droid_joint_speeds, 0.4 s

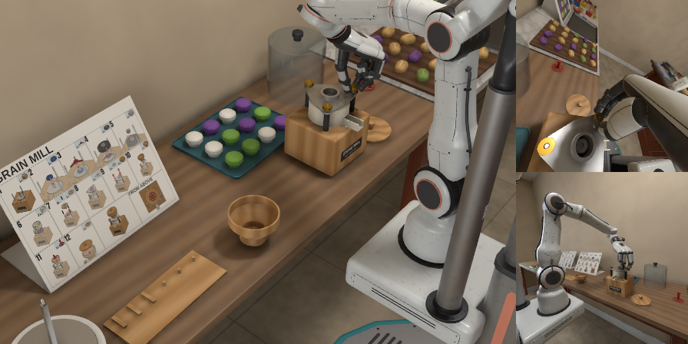R joints 13 3 109 -65 92 82, 471 -234 216, 0 1 -100, -37 -93 -1, 15, tips 20 48 176, 35 85 178, 9 85 177, -14 57 89, -30 56 80. Torso joints 456. Base. Camera -419 1211 1275, 50 -59 -63, -76 -65 1

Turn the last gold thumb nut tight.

[0.17, 0.61, -0.76, -0.12, 1.31, 0.57, 1.00, 0.001, -0.005, 0.002, -0.001, 0.003, 0.002, 0.000, 0.000, 0.000, 0.000, 0.002, -0.010, -0.002, 0.003, -0.007, 0.000, 0.000, 0.000, 0.000]
